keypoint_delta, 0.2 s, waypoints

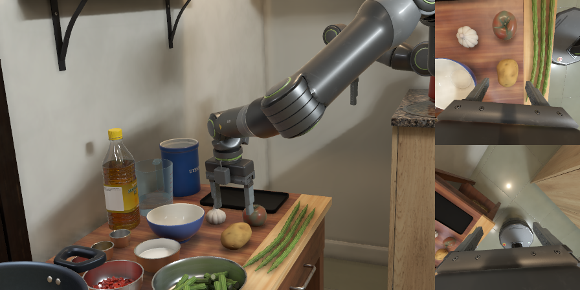R 355 331 1645, 0 100 0, 94 0 35, 110. L 12 487 1221, 5 100 8, 84 0 -54, 80. Camera 1351, -1 26 97, 100 5 0

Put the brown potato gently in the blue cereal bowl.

R500500500500500499500500499 L500550500496500502504500497
